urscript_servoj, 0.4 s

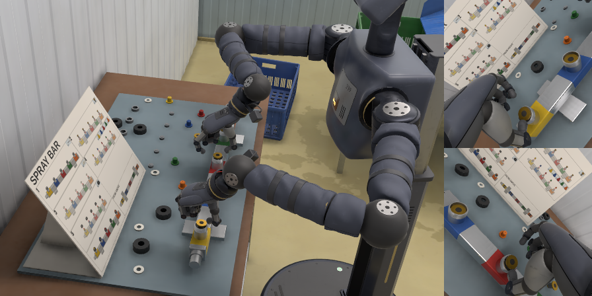R joints 86 21 -90 120 49 -96 97, 460 1 113, 0 0 -100, 100 0 0, 33, tips 16 14 112, 16 81 114, 7 44 68, -10 41 61, -21 40 54. L joints 79 69 -81 108 83 -53 5, 534 273 111, 0 0 -100, -82 58 0, 29, tips 17 -17 109, 16 -77 111, 7 -44 68, -10 -42 59, -22 -40 54. Torso joints 689. Camera 665 1330 1063, -14 -81 -57, -99 13 5
servoj([1.5033, 0.3585, -1.5777, 2.0872, 0.8614, -1.6749, 1.6951]) # right
rq_move(168) # right
set_thumb([0.016, 0.014, 0.112]) # right
set_index([0.016, 0.081, 0.114]) # right
set_middle([0.007, 0.044, 0.068]) # right
set_ring([-0.010, 0.041, 0.061]) # right
set_little([-0.021, 0.040, 0.054]) # right
servoj([1.3790, 1.2015, -1.4114, 1.8912, 1.4512, -0.9330, 0.0842]) # left
rq_move(179) # left
set_thumb([0.017, -0.017, 0.109]) # left
set_index([0.016, -0.077, 0.111]) # left
set_middle([0.007, -0.044, 0.068]) # left
set_ring([-0.010, -0.042, 0.059]) # left
set_little([-0.022, -0.040, 0.054]) # left
set_torso([0.689])

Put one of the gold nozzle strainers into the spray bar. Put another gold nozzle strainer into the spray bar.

servoj([1.4989, 0.3637, -1.5745, 2.0137, 0.8523, -1.6251, 1.6337]) # right
rq_move(145) # right
set_thumb([0.014, 0.008, 0.118]) # right
set_index([0.015, 0.086, 0.119]) # right
set_middle([0.007, 0.044, 0.073]) # right
set_ring([-0.010, 0.041, 0.063]) # right
set_little([-0.021, 0.040, 0.058]) # right
servoj([1.3820, 1.1270, -1.4084, 1.8311, 1.4340, -0.9435, 0.0995]) # left
rq_move(146) # left
set_thumb([0.015, -0.008, 0.118]) # left
set_index([0.015, -0.086, 0.118]) # left
set_middle([0.007, -0.043, 0.074]) # left
set_ring([-0.010, -0.041, 0.065]) # left
set_little([-0.021, -0.038, 0.058]) # left
